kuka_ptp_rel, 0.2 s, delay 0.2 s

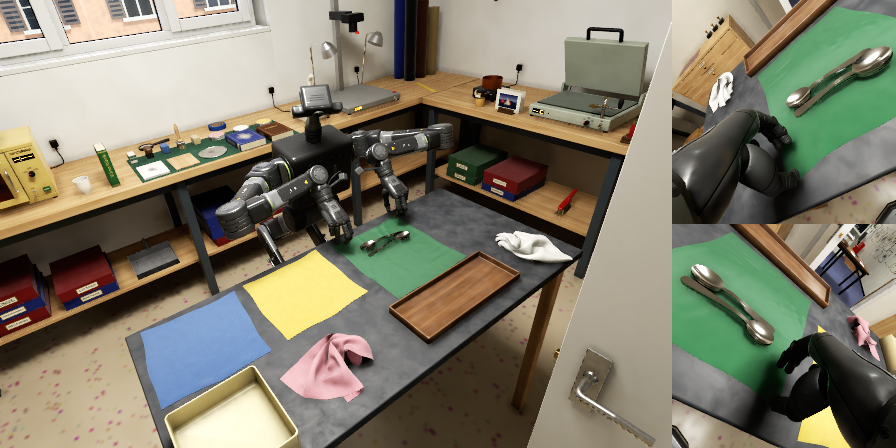R joints 106 46 -82 142 65 -98 93, 387 -130 42, 0 0 -100, 100 0 0, 36, tips 15 21 124, 23 72 125, 6 72 125, -10 40 66, -21 39 60. L joints 109 42 -86 142 66 -97 98, 383 114 40, 0 0 -100, -100 -1 0, 36, tips 14 -21 124, 23 -72 125, 6 -72 125, -10 -40 66, -21 -39 60. Torso joints 175. Base. Camera 1325 -757 823, -71 46 -54, 58 81 -8

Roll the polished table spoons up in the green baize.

R: PTP_REL {A1 -0.75, A2 0.08, A3 -0.62, A4 0.11, A5 -1.21, A6 0.30, A7 0.10}
L: PTP_REL {A1 -0.81, A2 0.03, A3 -0.67, A4 0.21, A5 -1.29, A6 0.19, A7 0.25}
L: GRIP(36.5)
